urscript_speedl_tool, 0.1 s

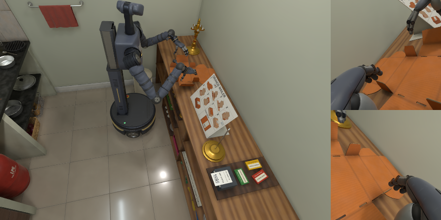R 276 1073 1186, 10 99 12, 81 -15 57, 96, tips 15 -24 117, 21 116 119, 4 116 120, -13 116 116, -28 113 96. L 226 1075 1499, 15 94 -30, -80 30 53, 96, tips 15 24 116, 21 -118 117, 4 -117 119, -13 -118 115, -28 -108 100. Base. Camera 1186, 6 80 60, 100 -7 0

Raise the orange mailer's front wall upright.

speedl(in_tool([0.082, 0.083, 0.004, 0.17, -0.09, 0.78]), a=5) # right
rq_move(0) # right
set_thumb([-0.002, 0.012, 0.006]) # right
set_index([0.000, -0.022, 0.010]) # right
set_middle([0.000, -0.028, 0.020]) # right
set_ring([-0.003, -0.034, 0.018]) # right
set_little([0.000, -0.013, 0.002]) # right
speedl(in_tool([0.081, 0.012, 0.013, 0.33, 0.42, -0.41]), a=5) # left
rq_move(0) # left
set_thumb([0.001, -0.016, 0.008]) # left
set_index([0.000, 0.026, 0.008]) # left
set_middle([0.000, 0.019, 0.001]) # left
set_ring([0.000, 0.028, 0.002]) # left
set_little([0.000, 0.000, 0.000]) # left
set_base([0.000, 0.000, 0.00])
